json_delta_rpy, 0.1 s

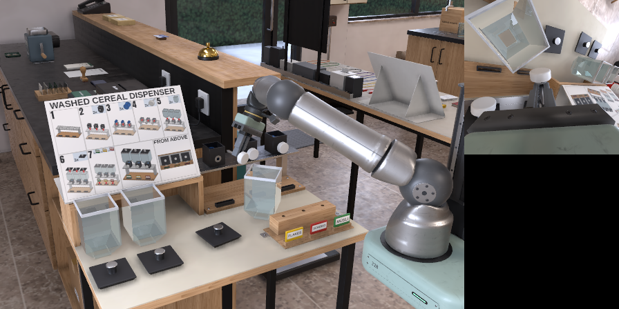R 206 -601 205, 47 8 -88, 82 34 46, 8. Base. Camera 922 714 809, -43 -82 -38, -88 47 0

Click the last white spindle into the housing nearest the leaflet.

{"arm": {"position": {"x": 5.8, "y": -3.9, "z": -7.0}, "rotation": {"roll": 1.1, "pitch": -0.3, "yaw": -3.8}, "grip": 0.00}}
